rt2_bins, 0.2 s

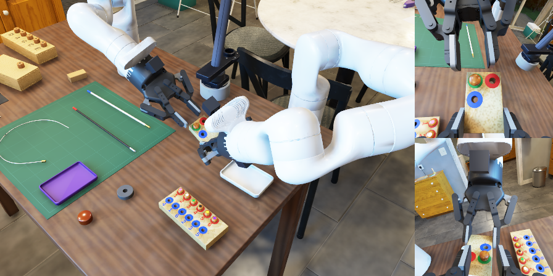R 354 156 1013, 4 90 -44, 94 -18 -28, 33. L 351 233 971, -39 -69 -61, -92 29 26, 44. Camera 843 554 1507, -61 -42 -67, -57 82 0

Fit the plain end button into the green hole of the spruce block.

0 129 110 144 128 128 128 158 128 128 128 128 128 128 153
